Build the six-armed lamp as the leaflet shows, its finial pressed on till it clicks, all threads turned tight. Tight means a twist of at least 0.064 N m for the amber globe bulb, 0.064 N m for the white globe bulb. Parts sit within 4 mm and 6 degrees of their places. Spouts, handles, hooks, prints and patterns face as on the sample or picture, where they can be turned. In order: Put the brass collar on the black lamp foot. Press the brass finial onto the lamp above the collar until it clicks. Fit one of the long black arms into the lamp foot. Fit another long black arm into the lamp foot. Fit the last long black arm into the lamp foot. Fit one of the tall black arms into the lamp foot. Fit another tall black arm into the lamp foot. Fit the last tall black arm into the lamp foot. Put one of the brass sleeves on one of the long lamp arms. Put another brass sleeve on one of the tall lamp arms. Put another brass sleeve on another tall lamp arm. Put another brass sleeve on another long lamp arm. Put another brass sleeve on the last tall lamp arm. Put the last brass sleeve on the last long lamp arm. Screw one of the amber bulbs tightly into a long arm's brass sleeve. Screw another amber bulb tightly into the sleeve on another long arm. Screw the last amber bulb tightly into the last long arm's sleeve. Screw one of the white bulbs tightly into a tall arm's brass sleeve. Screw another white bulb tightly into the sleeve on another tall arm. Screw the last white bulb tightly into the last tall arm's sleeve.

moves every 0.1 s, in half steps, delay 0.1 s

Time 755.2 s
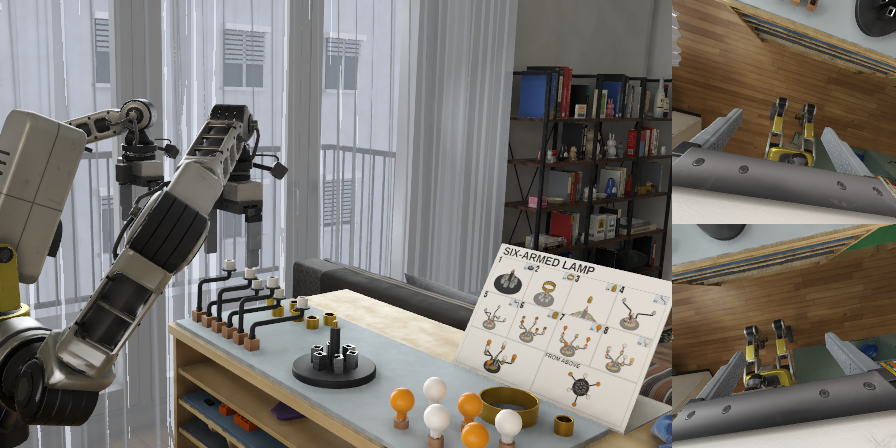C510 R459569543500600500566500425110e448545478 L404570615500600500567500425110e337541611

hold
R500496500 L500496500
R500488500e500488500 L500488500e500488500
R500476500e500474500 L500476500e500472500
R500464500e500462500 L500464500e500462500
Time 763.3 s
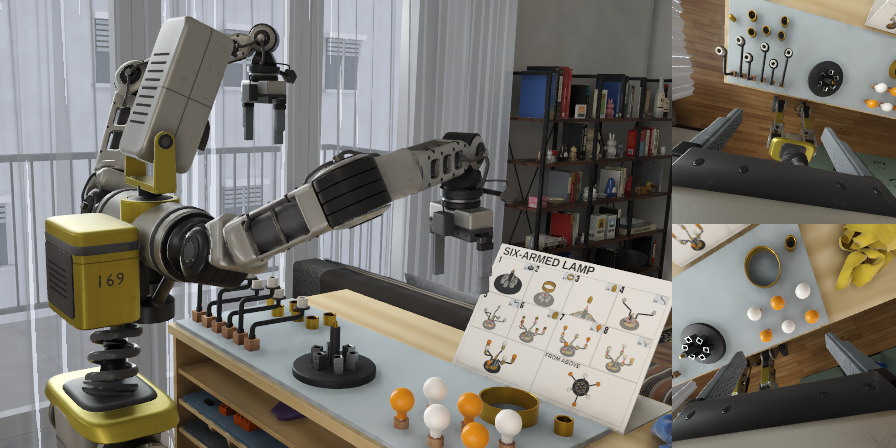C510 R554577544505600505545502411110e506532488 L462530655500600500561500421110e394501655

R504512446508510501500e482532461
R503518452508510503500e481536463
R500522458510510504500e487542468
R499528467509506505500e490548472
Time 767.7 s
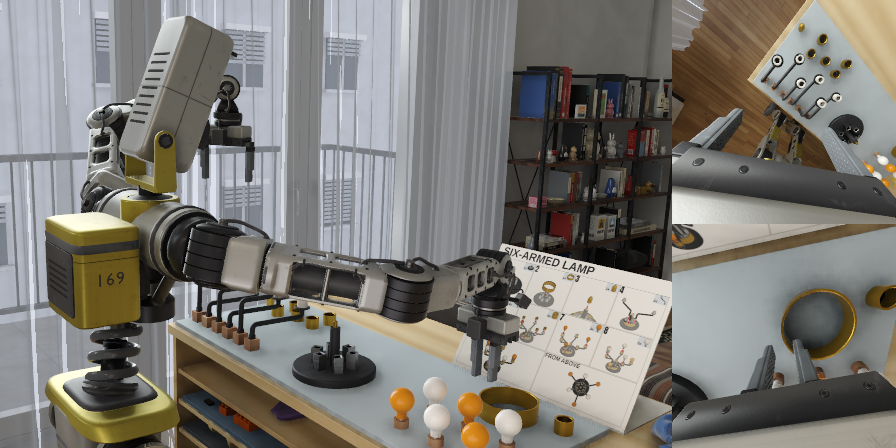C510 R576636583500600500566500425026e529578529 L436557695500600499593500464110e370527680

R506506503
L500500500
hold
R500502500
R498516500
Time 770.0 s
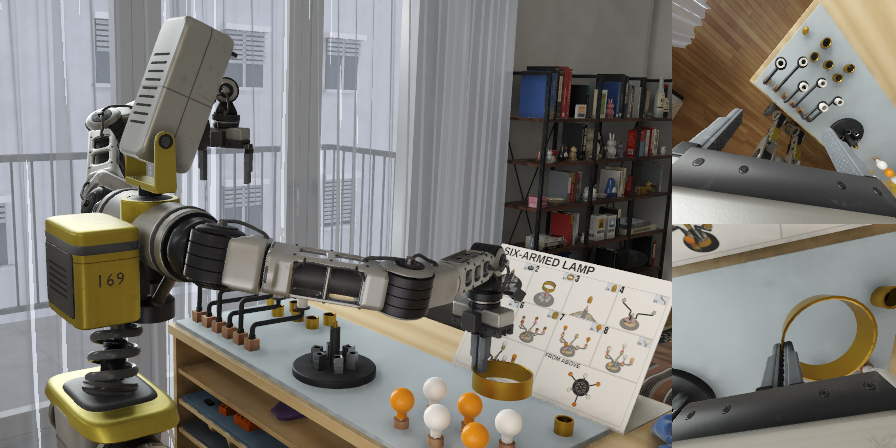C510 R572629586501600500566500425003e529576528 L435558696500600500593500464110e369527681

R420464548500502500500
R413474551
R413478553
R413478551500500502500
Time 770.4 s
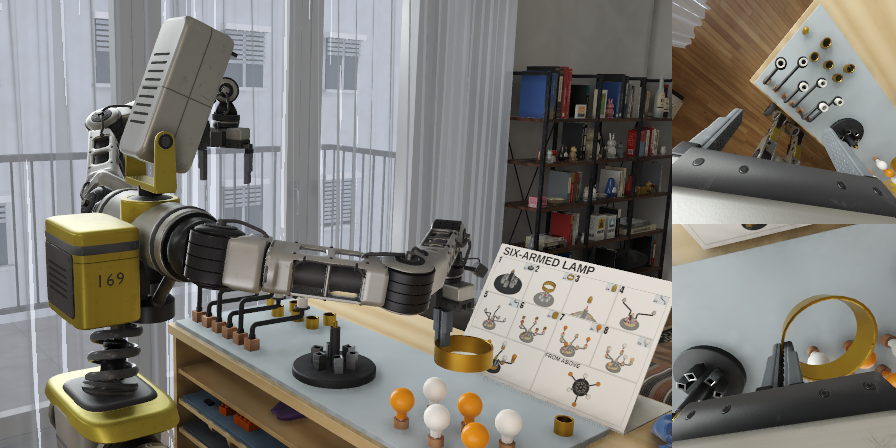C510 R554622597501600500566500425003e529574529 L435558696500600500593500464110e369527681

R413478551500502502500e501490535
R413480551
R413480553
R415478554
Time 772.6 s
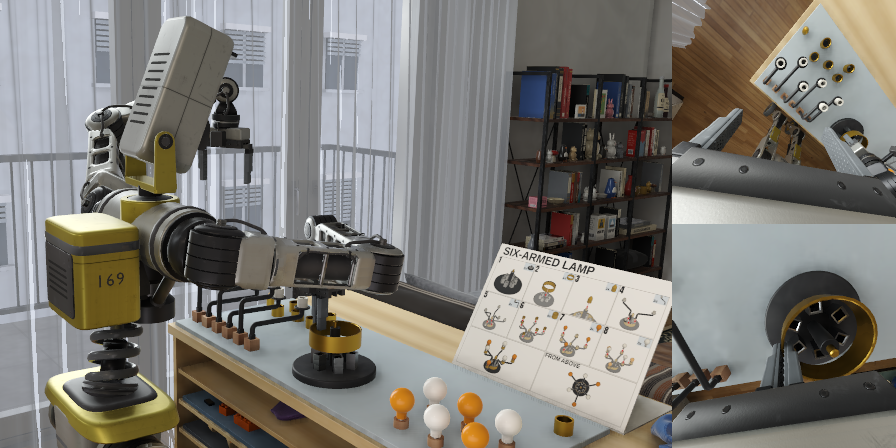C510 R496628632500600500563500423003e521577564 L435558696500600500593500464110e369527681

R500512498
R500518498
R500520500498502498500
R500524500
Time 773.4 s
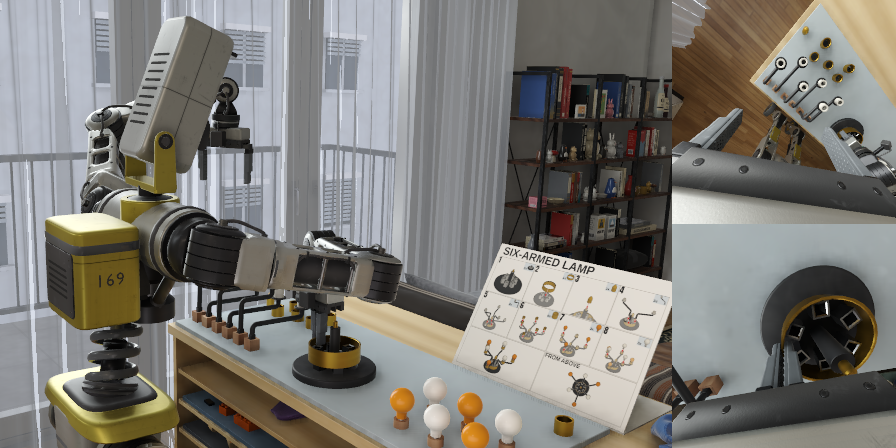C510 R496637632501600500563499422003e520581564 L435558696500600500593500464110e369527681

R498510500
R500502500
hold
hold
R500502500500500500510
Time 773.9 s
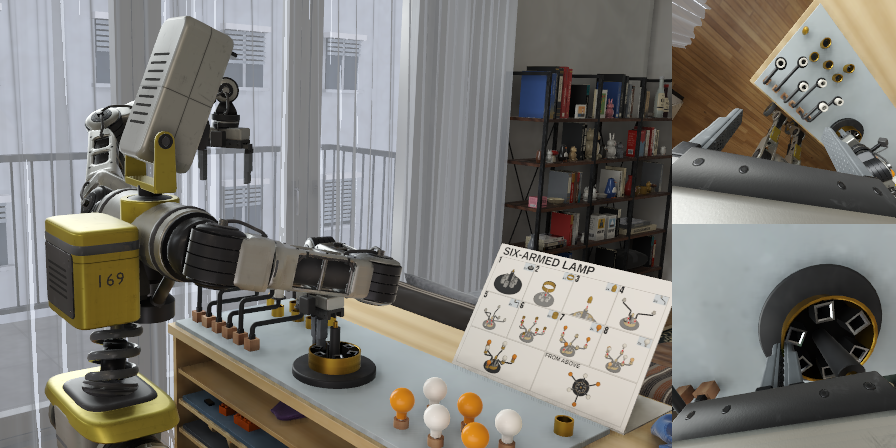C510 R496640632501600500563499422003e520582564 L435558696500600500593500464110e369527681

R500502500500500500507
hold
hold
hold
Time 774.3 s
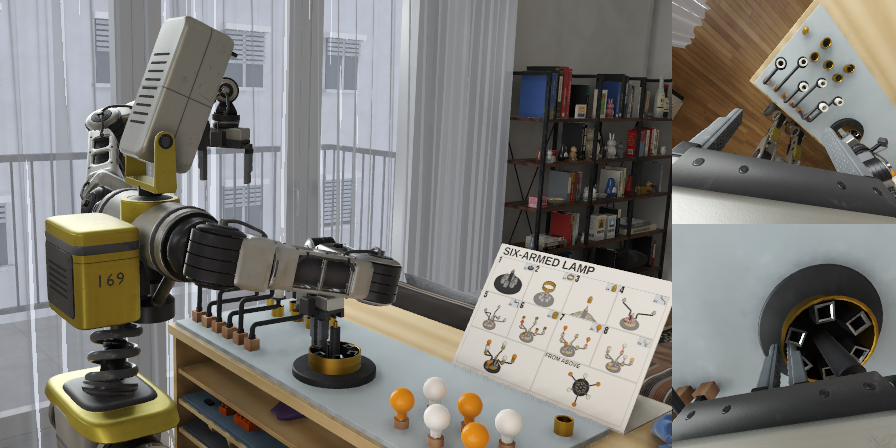C510 R496640632501600500563499422010e520582564 L435558696500600500593500464110e369527681

R500500500
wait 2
R500482500 L505514509502498498460
R500462500 L511534520502496498460e504520513
R500434498 L519560533502494498460
R505410495 L526578544504492499462
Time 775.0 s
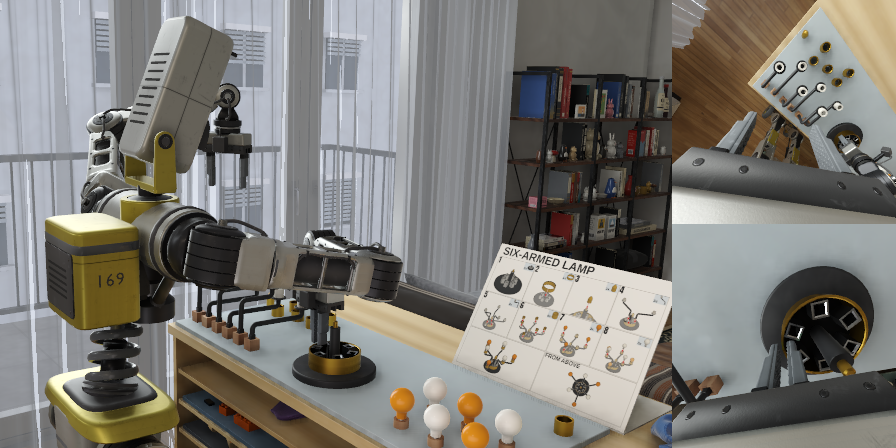C510 R496632632501600500563500422010e521578564 L438565700501600501594500467064e370531683

R513402482 L529588549506490499500
R522408465500500500540 L531592551506488499500
R535424445500500500540e527460445 L530592553507490497500e523534520
R546442428500500500532e527468427 L530590553507490497500e525540520
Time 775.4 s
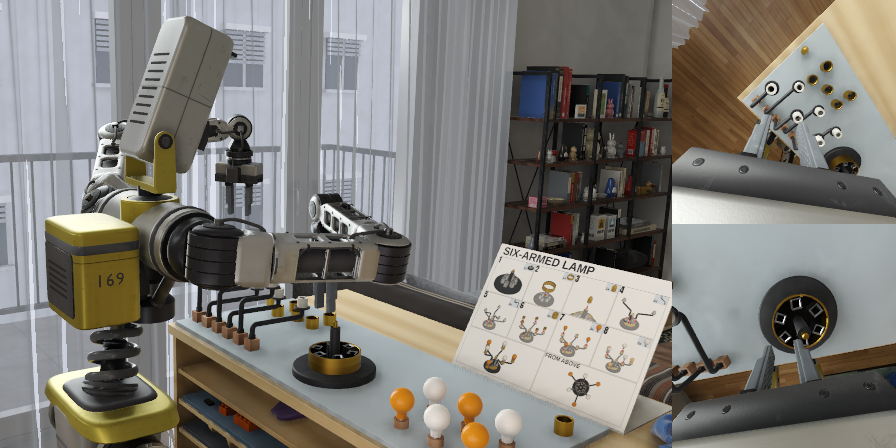C510 R499614626501600500563500422044e523571561 L443583710501600505596501474036e374535686

R551458419e525480417 L530590553507490497500e529538519
R554468415e520484410 L531590551507490497500e534540517
R554472413498500502500e515472405 L531590551506488499500e538538514
R554472413e506470406 L530592553506488499500
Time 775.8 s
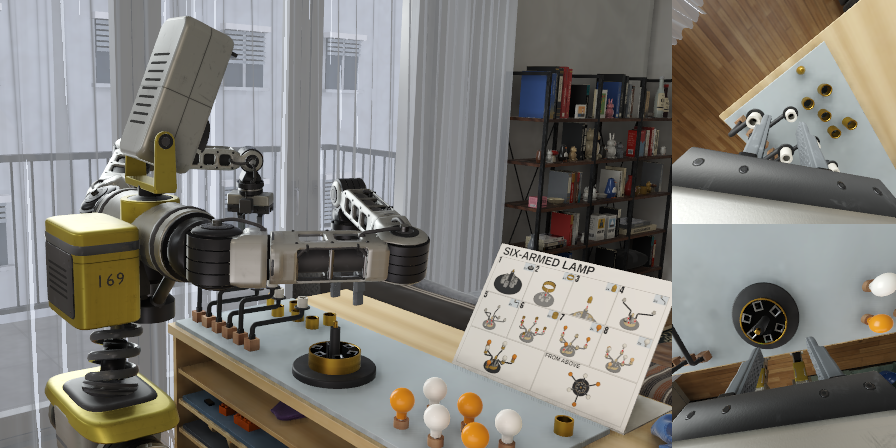C510 R512604605501600500563500422060e529563537 L451605723501600510598501482036e383546691

R554470413 L530592553509490497500
R554472413 L530590553509490497500
R556470414 L531588551506490499500
R554472413 L529584549506490499500
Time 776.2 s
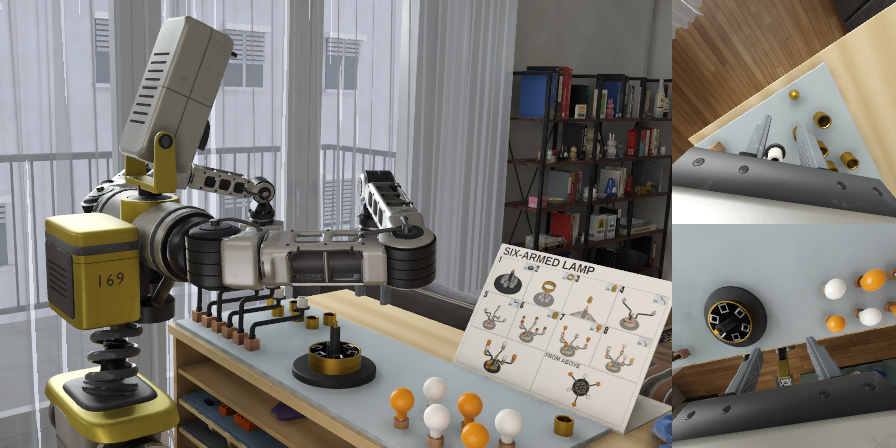C510 R522598588500600500563500422060e529561521 L456623733501599514599500489036e392552692

R554472413500500500500 L522564538
R554472413 L516540525504496499500
R554470415 L508518511
R551472421
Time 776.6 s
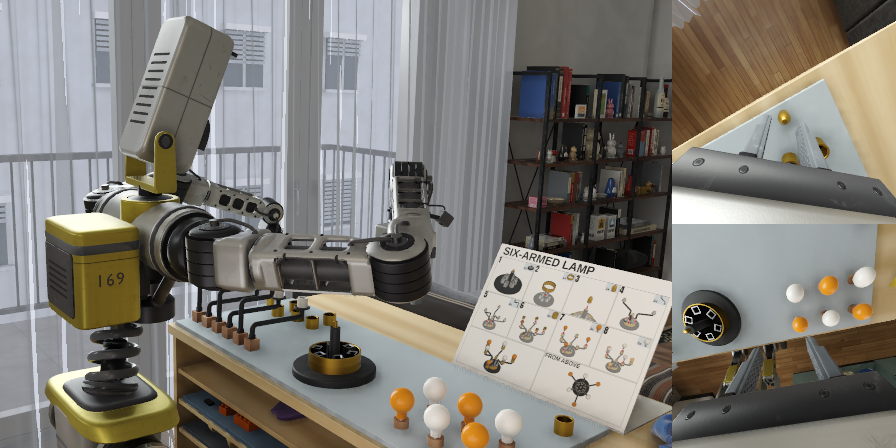C510 R534592569500600500563500422060e524561503 L460636740500599517600501494036e403560692

R538480439
R524488461
R513494482
hold
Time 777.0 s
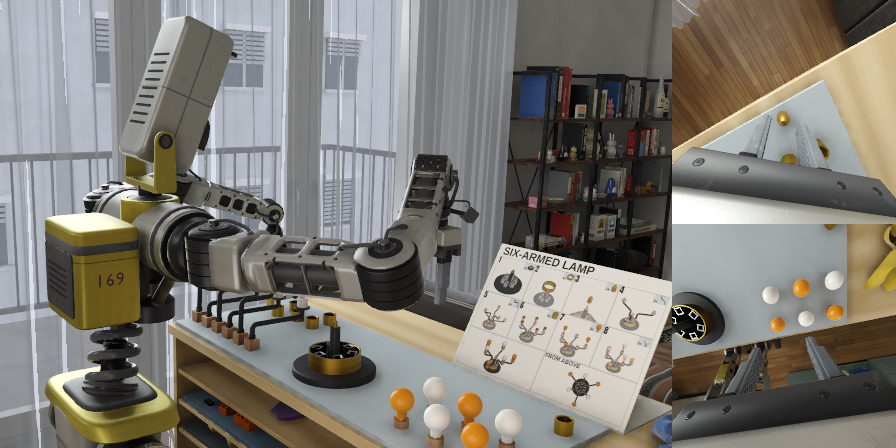C510 R542588557500600500563500422060e520561495 L460636740501598517600500494036e403561692

hold
hold
L502514500
L502530500
L502544498
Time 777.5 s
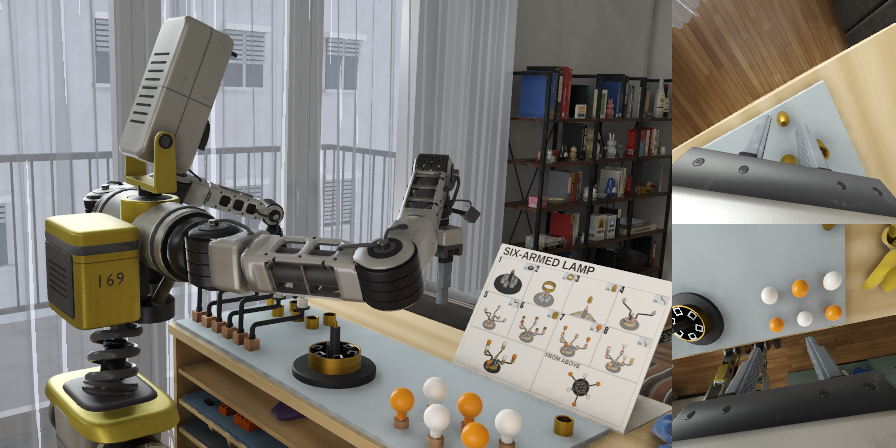C510 R542588557500600500563500422060e520561494 L461638740501598517600500494036e404563691

L500548500
L500540500
L500526500
L500512500
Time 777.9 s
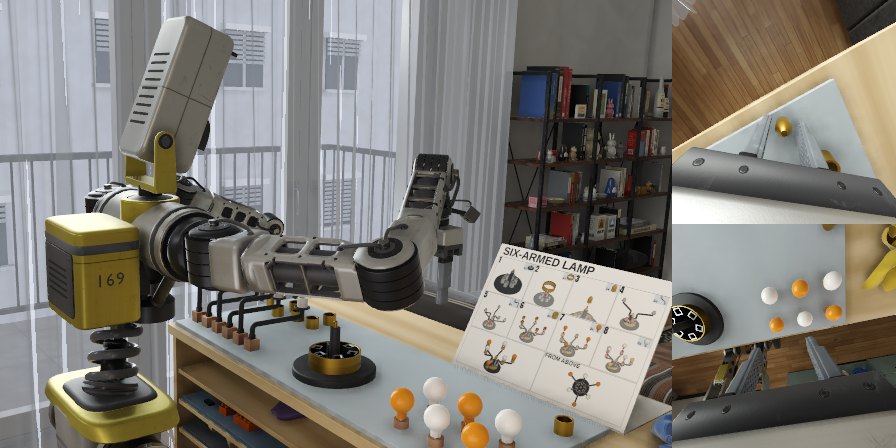C510 R542588557500600500563500422060e520561494 L461646740501598517600500494036e406567691

hold
hold
L500500500500500500464
hold
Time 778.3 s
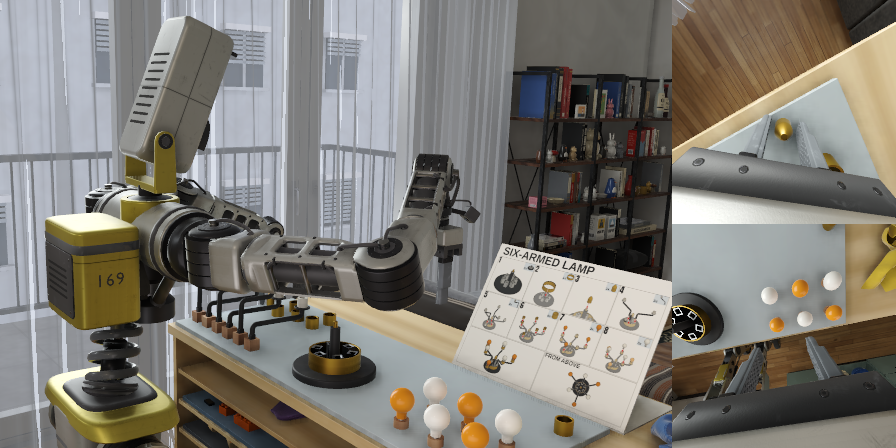C510 R542588557500600500563500422060e520561494 L461648740501598517600500494036e406567691

hold
hold
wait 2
L500484500
L500462500
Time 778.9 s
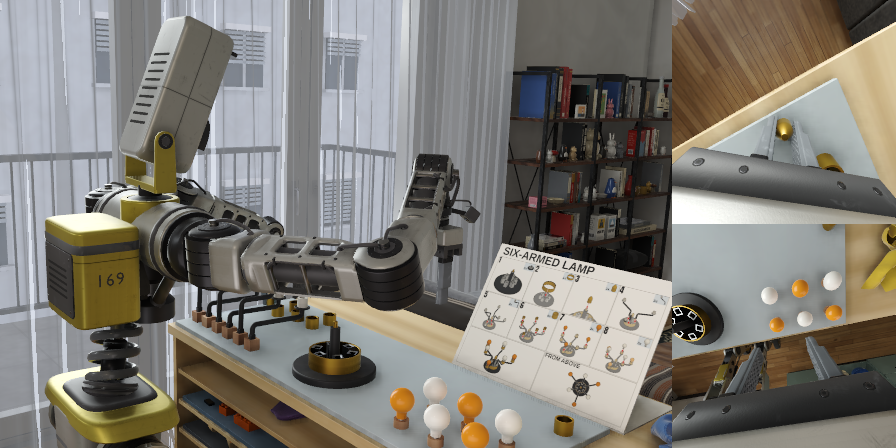C510 R542588557500600500563500422060e520561494 L461647740501598517600500494020e406567691

L500434498
L504412490e482448501
L510406473e482442499
L518416452
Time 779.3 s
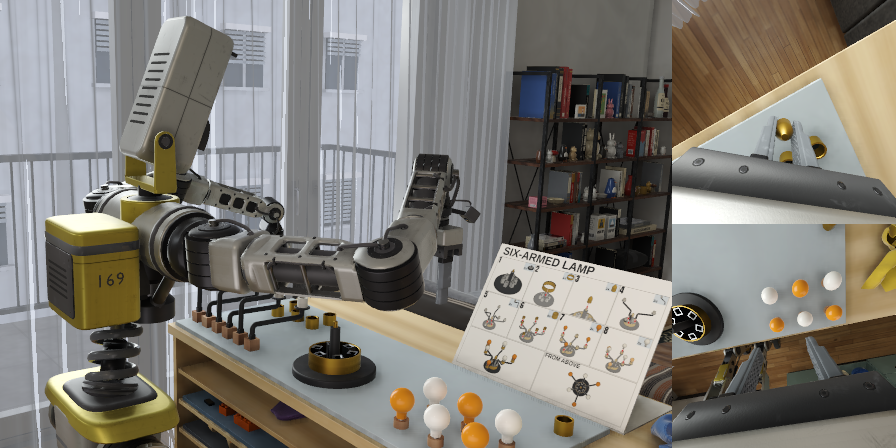C510 R542588557500600500563500422060e520561494 L462629738501598518600500494020e402557692

L525442429
L532466414
L535482406
L535492402
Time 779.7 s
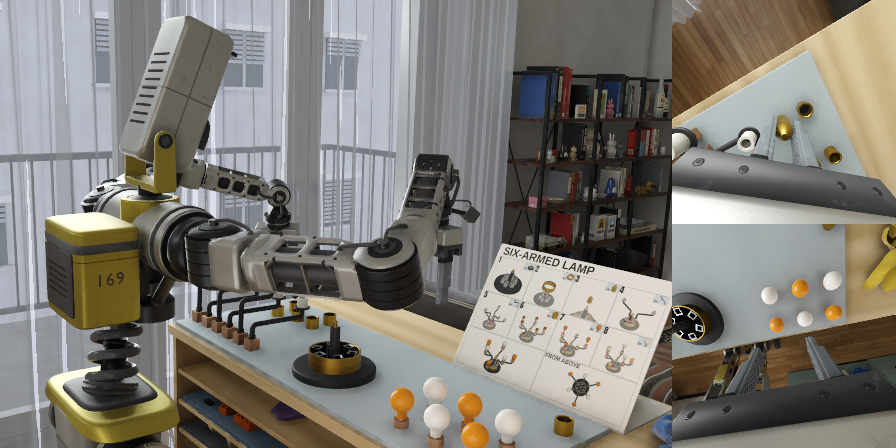C510 R542588557500600500563500422060e520561494 L468620720501598518600500494020e400550691

L536496400e522476489
L537494403
L537494403
L537496403
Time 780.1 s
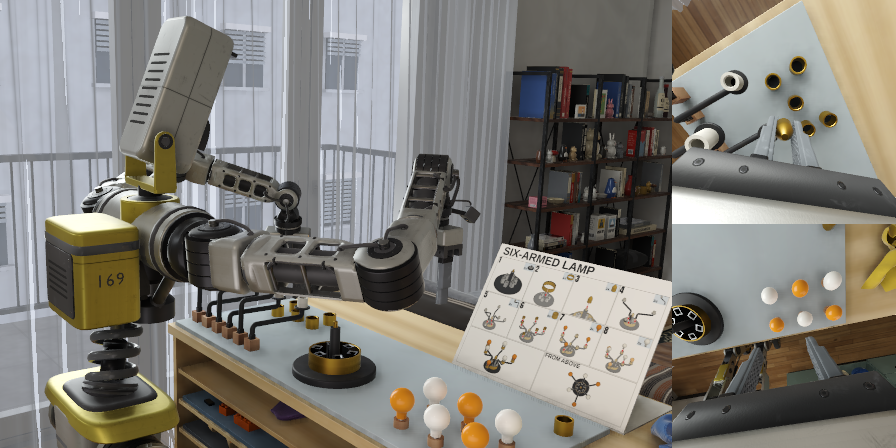C510 R542588557500600500563500422060e520561494 L476619698501598518600500494020e407545688

L535496402
L535494402
L535494402
L535496402e556484468
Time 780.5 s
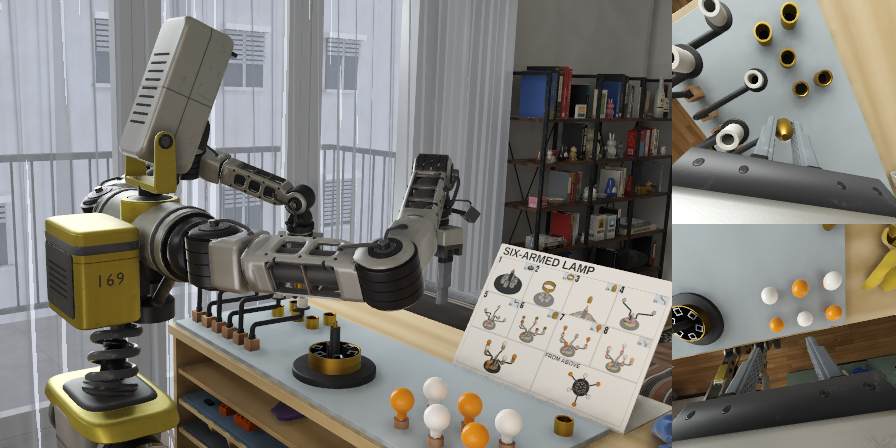C510 R542588557500600500563500422060e520561494 L483618679501598518600500494020e414543685

L537496403
L537494403
L535494402
L535494402
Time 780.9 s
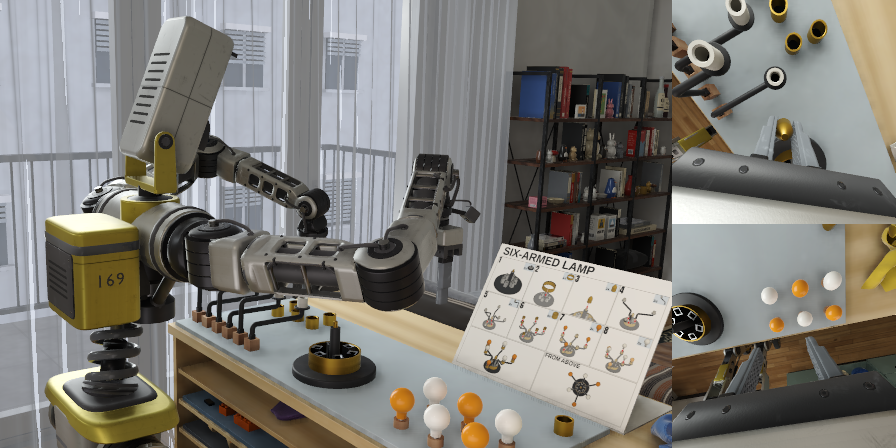C510 R542588557500600500563500422060e520561494 L491617657501598518600500494020e427541677

L535496402500498500500
L535496402e558496440
L537494405e552496437
Re498494498 L534494412e546500440
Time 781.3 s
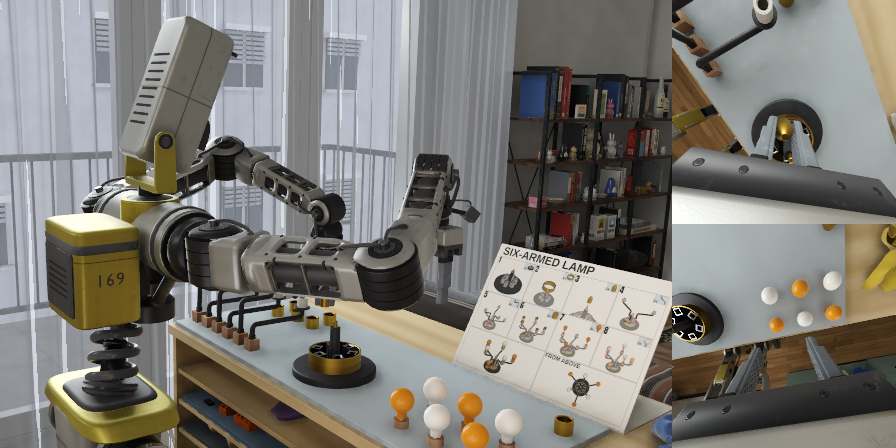C510 R542588557500600500563500422060e520561494 L500616633500598518600500495020e443540661

L525496433
L517498456
L507500479
hold
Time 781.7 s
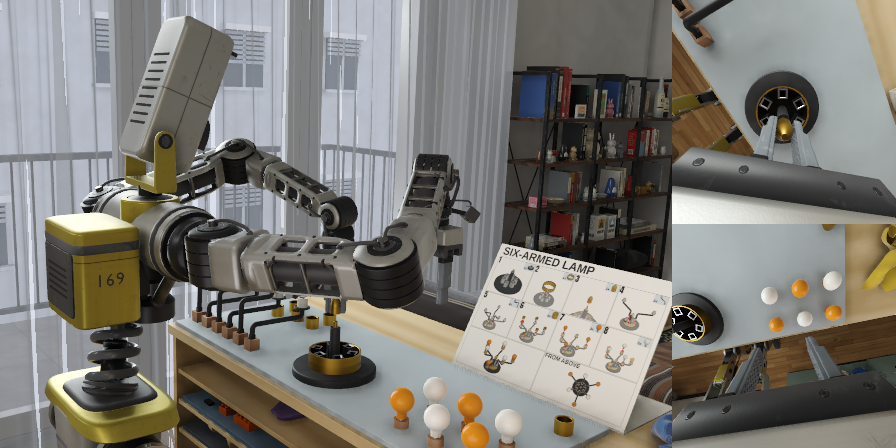C510 R542588557500600500563500422060e520560494 L504615622500598518600500495020e448541654

hold
hold
L502508502
L501516504500502500500
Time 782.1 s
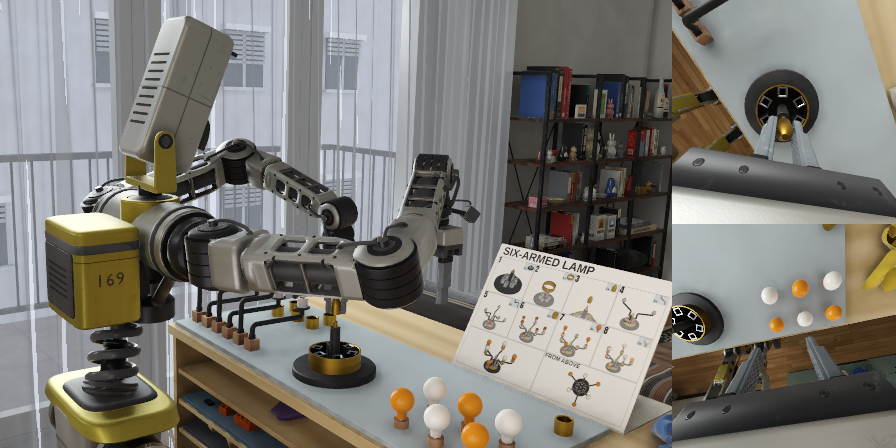C510 R542588557500600500563500422060e520560494 L504615622501598518600500495020e448541654

L502520502
L500518502
L500516500
L500516500
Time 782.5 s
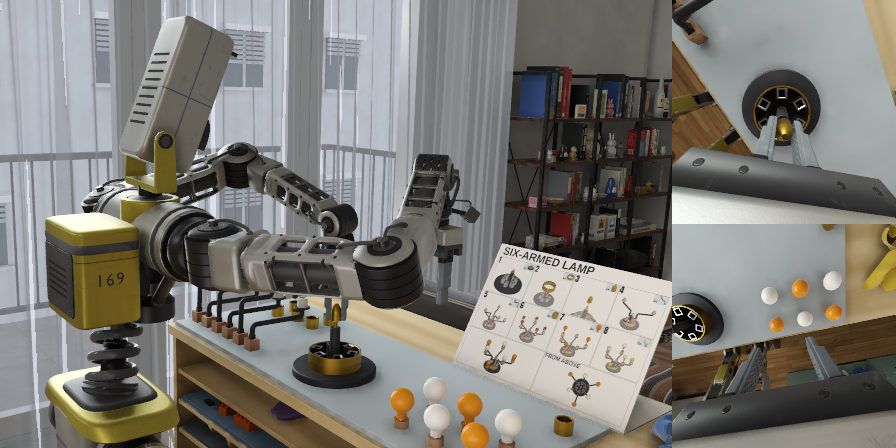C510 R542588557500600500563500422060e520560494 L504620622501598518600500494020e449543654

L500516500
L500516500
L500510500
hold
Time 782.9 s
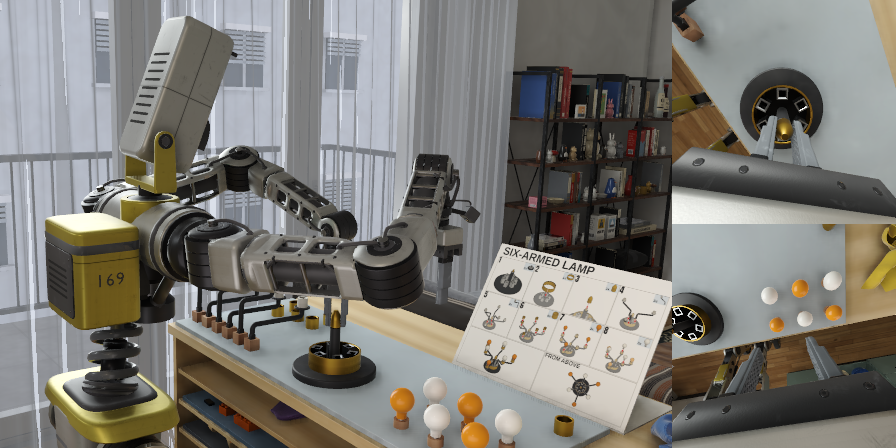C510 R542588557500600500563500422060e520560494 L504623622501598518600500494020e450545654

hold
L500508502
L500516502
L500524502
L499528504
L501528504
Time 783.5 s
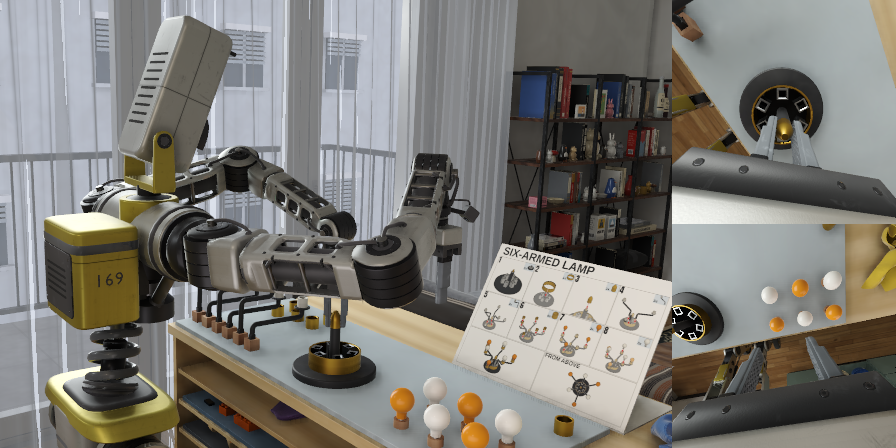C510 R542588557501600500563500422060e520560494 L504623622501598518600500494020e450545654

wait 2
L502520502
L502512502
L500504502
L500498502
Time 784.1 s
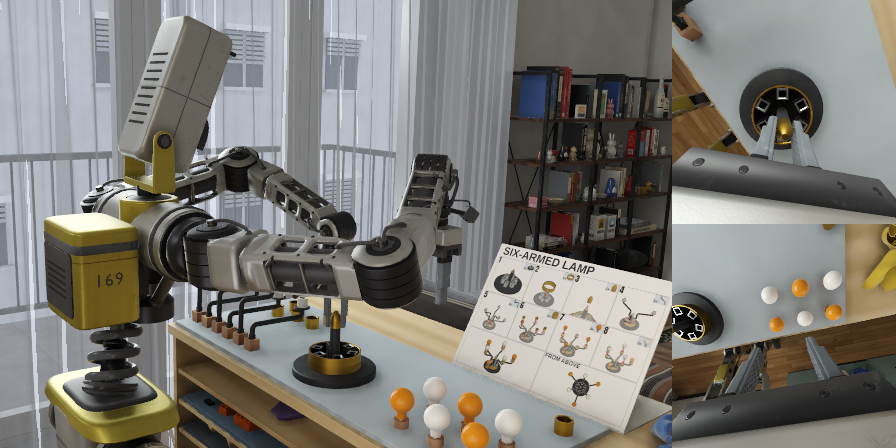C510 R542588557500600500563500422060e520560494 L504623622501598518600500494020e450545654

L500496502
hold
hold
L500496502500500500512
hold
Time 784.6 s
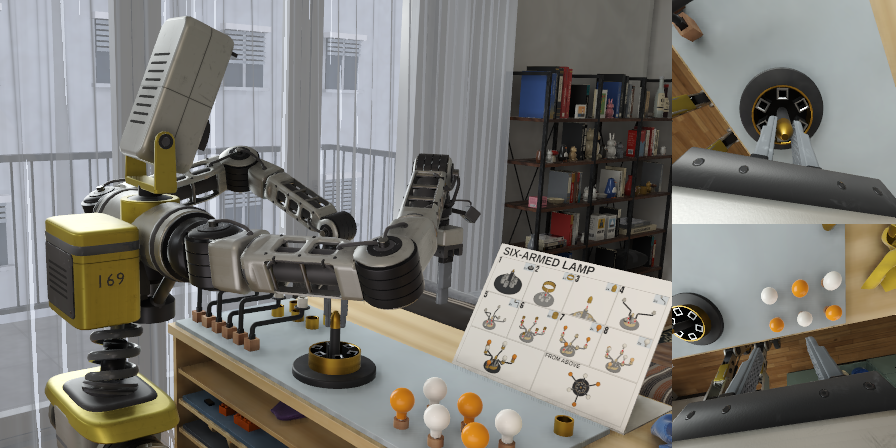C510 R542588557500600500563500422060e520560494 L504623622501598518600500494020e450545654

hold
hold
hold
hold
L500482498
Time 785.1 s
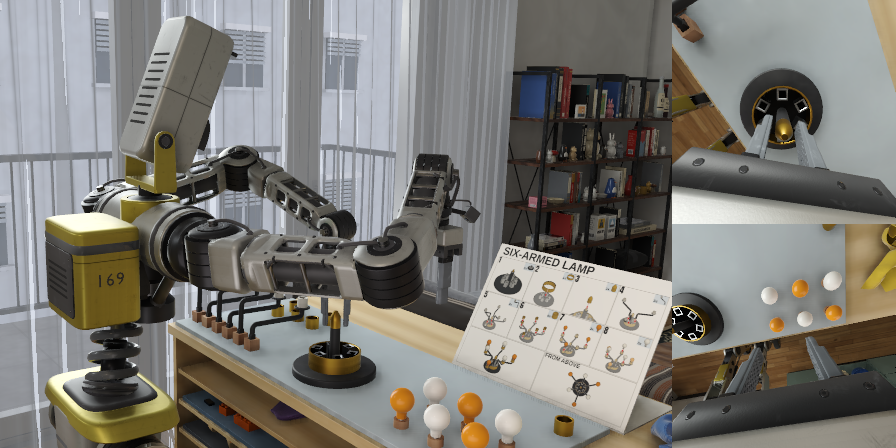C510 R542588557500600500563500422060e520560494 L504622623501598518600500494032e449545655

L500462500
L498442502498502500500
L491436507498506502500
L475460518496514501500
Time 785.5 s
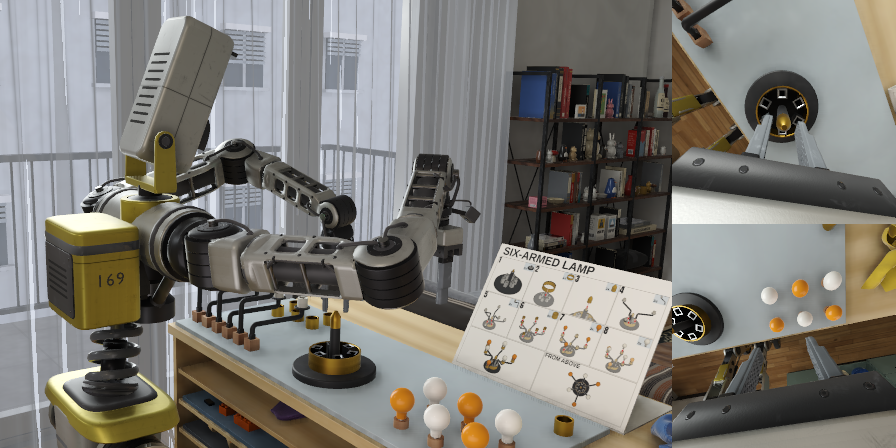C510 R542588557500600500563500422060e520560494 L504613623502599517600500493032e448541655

L455492529494524501500
L441512539494530501500e448494561
L434522544491534503500e442502564
L432524546491536505500
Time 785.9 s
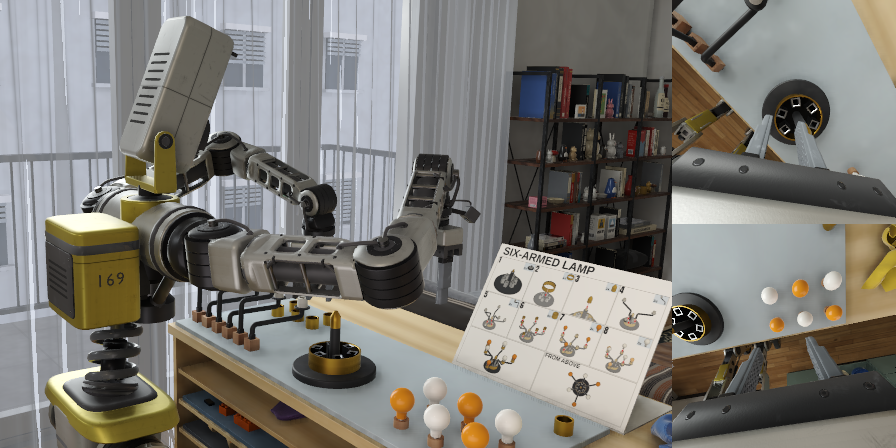C510 R542588557500600500563500422060e520560494 L491612631504599511596500470032e435538669

L432526546491536505496
L432526546491534505500
L432524546493534505500
L430524546493536505500
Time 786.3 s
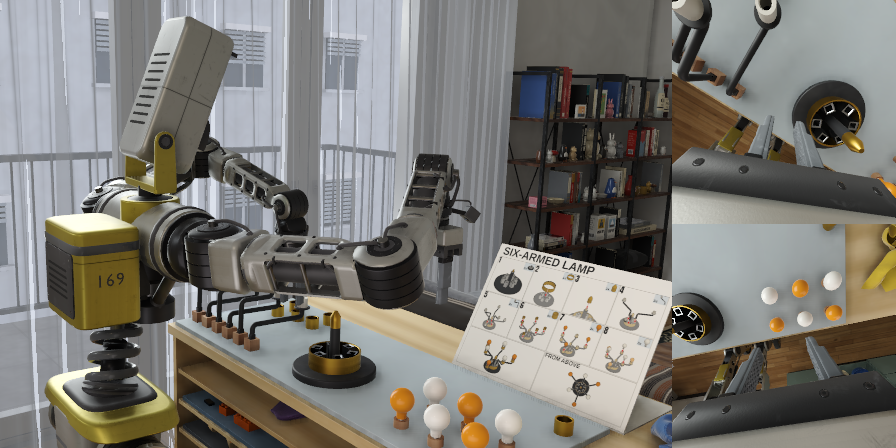C510 R542588557500600500563500422060e520560494 L476617642503600504584500446028e420542682

L430526546493536507500e427518537
L432532546493534507500
L437536541495532507500
L453536529497524506500
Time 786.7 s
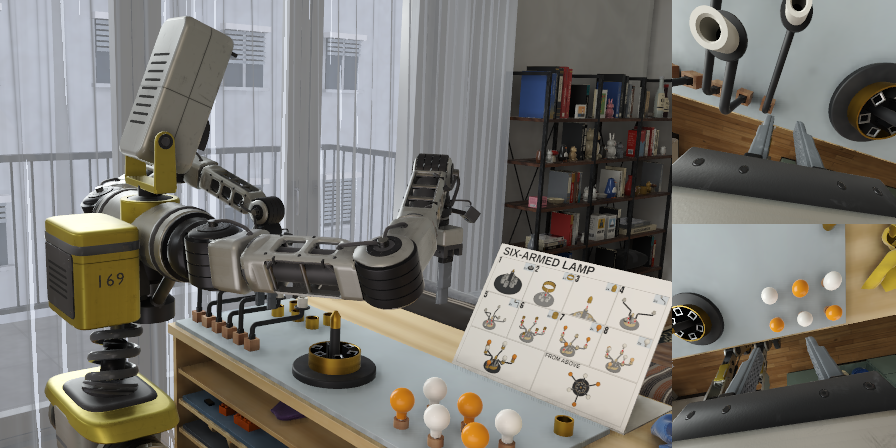C510 R542588557500600500563500422060e520560494 L463623650499600499569500428028e408546688

L475532516497514504500
L491520507
R500500500
hold
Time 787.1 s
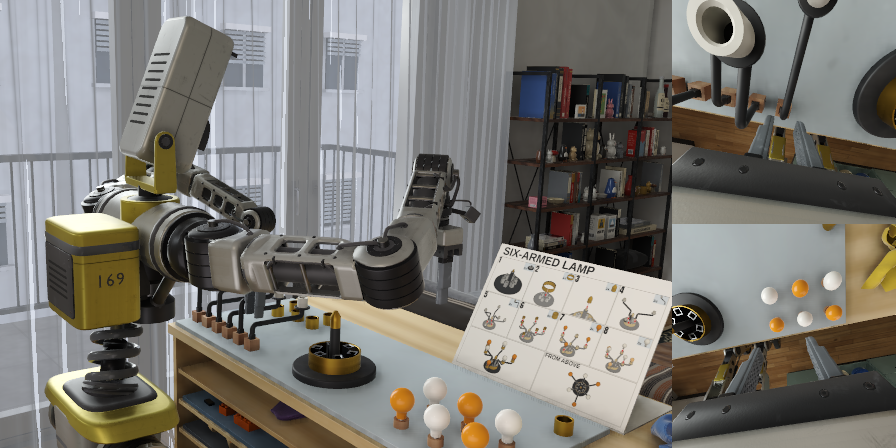C510 R542588557500600500563500422060e520560494 L458629654497600497562500422028e401551691

hold
L502510500
L502524502502500498500
L500538502
L500542500
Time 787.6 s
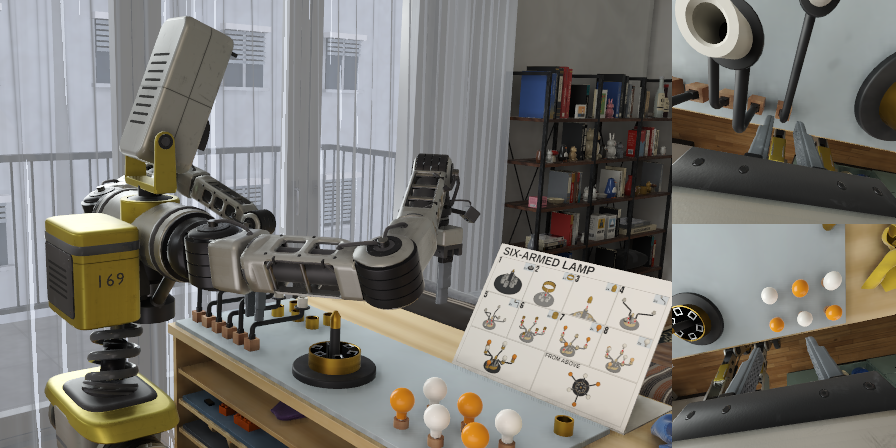C510 R542588557500600500563500422060e520560494 L458632654497600498562500422028e403553691

L502536500
L500524500
L498512500e504498499
hold
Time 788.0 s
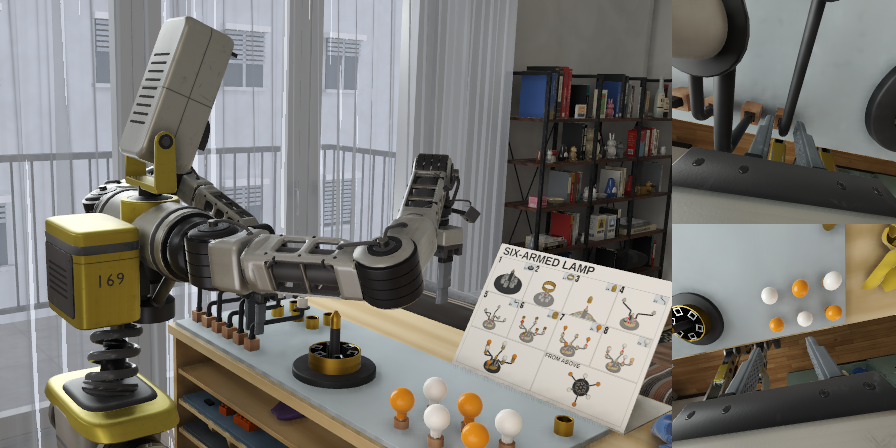C510 R542588557500600500563500422060e520560494 L458639654497600498562501422028e404555691

hold
L500500500500500500472
hold
hold
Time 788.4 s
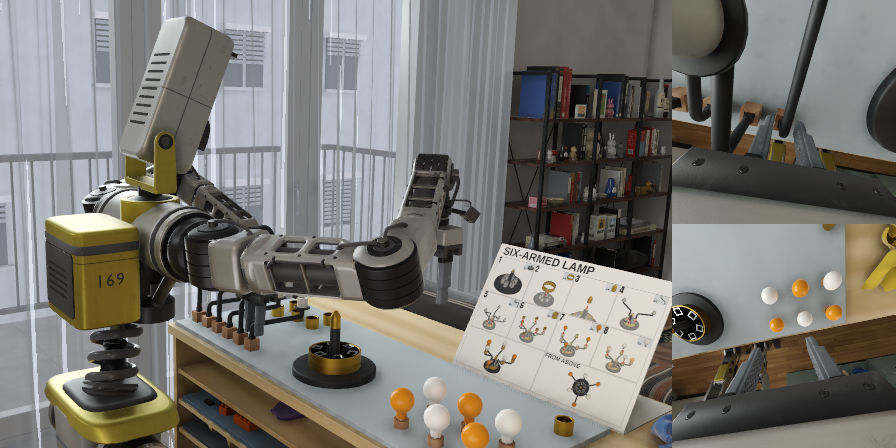C510 R542588557500600500563500422060e520560494 L458639654497600498562500422011e404555691

hold
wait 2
L500486500
L500472500
L500460500
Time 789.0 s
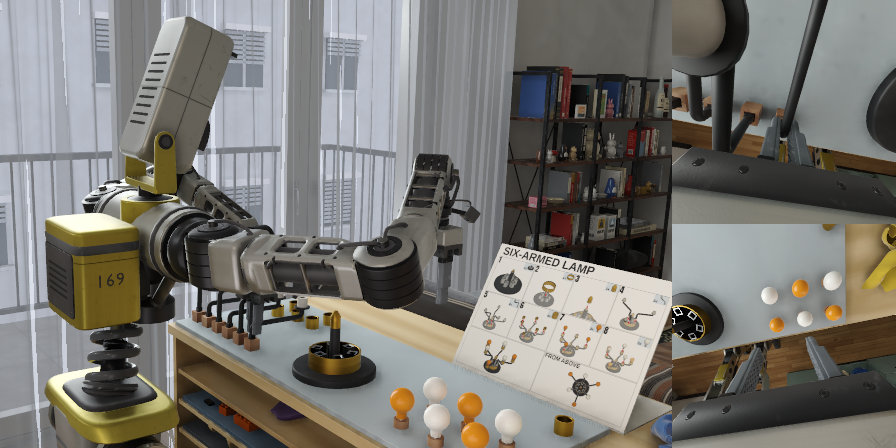C510 R542588557500600500563500422060e520560494 L458637654497600498562500422011e403553691

L502454498500498500500
L515452492500490500500
L533454485500478500500
L557464474502462498500
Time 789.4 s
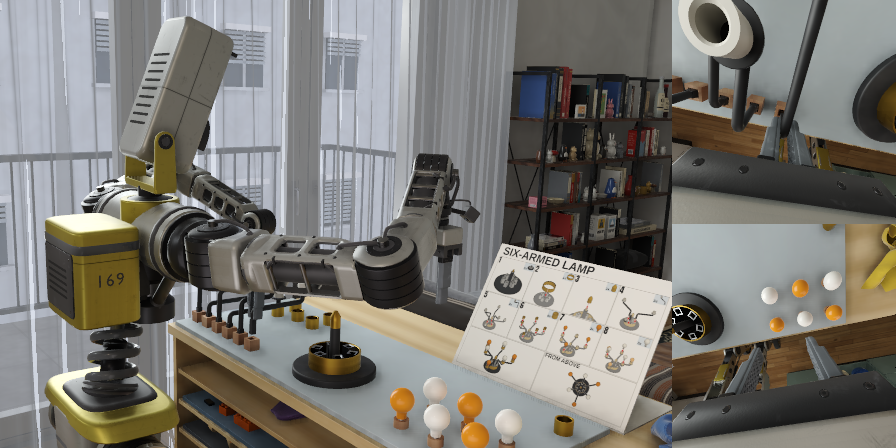C510 R542588557500600500563500422060e520560494 L459629653497600498565500424011e403550690

L576474465502450498500
L585478459502442498500e580478464
L590478457502438498500
L589478459503438496500
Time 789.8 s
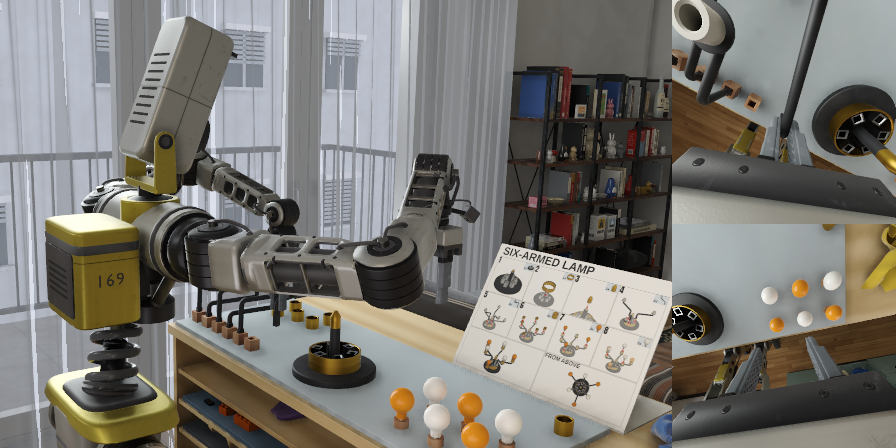C510 R542588557500600500563500422060e520560494 L477621645498600499590501457011e422545681

L587480459503440496500
L583480460502444498500
L576480465502448498500
L557486474500462498500
